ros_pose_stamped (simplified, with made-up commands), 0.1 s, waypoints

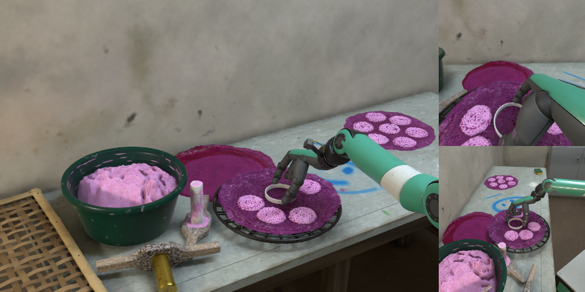R 475 434 61, -22 45 -87, 90 44 0, 55, tips 21 8 153, 22 110 154, 8 56 78. Camera -959 229 955, 85 23 -47, 26 -97 0
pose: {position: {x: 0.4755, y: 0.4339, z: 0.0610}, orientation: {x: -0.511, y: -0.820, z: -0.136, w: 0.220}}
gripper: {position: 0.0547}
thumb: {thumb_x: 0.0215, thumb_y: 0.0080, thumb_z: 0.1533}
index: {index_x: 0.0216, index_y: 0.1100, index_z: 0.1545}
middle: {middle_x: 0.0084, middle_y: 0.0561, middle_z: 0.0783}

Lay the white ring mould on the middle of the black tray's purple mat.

pose: {position: {x: 0.4749, y: 0.4337, z: 0.0538}, orientation: {x: -0.511, y: -0.820, z: -0.136, w: 0.219}}
gripper: {position: 0.0389}
thumb: {thumb_x: 0.0224, thumb_y: 0.0171, thumb_z: 0.1533}
index: {index_x: 0.0220, index_y: 0.1007, index_z: 0.1546}
middle: {middle_x: 0.0084, middle_y: 0.0555, middle_z: 0.0786}
